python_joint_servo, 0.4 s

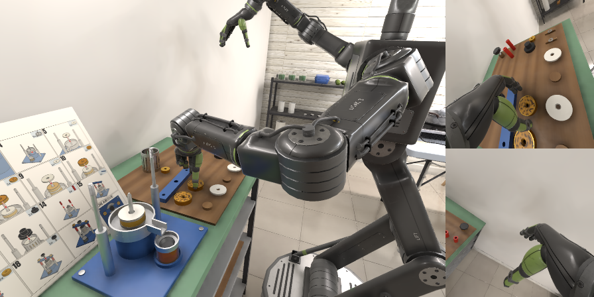R joints 118 43 -84 87 -96 89 -137, 547 -221 415, 0 0 -100, 100 0 0, 96, tips 15 -12 123, 21 106 124, 4 106 125, -13 107 122, -28 104 102. L joints 53 61 -62 94 95 -56 -39, 485 270 46, -1 0 -100, -50 87 0, 70, tips 15 -4 124, 24 -89 125, 7 -89 125, -10 -40 66, -22 -40 59. Torso joints 455. Base. Camera 193 816 416, 32 -85 -41, -93 -37 4
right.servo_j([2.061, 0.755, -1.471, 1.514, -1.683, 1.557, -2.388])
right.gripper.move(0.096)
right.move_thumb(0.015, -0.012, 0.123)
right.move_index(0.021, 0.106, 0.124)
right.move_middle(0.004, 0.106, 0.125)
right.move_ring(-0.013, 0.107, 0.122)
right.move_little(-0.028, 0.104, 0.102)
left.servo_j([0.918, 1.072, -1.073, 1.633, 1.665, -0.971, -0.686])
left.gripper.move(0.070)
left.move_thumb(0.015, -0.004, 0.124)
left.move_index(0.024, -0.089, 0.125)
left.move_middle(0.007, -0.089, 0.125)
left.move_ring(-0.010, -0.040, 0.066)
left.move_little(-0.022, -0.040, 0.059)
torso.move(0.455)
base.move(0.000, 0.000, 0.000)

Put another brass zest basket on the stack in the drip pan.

left.servo_j([0.880, 1.054, -1.081, 1.608, 1.655, -0.934, -0.714])
left.gripper.move(0.054)
left.move_thumb(0.015, -0.012, 0.124)
left.move_index(0.024, -0.078, 0.125)
left.move_middle(0.007, -0.081, 0.125)
left.move_little(-0.021, -0.040, 0.059)
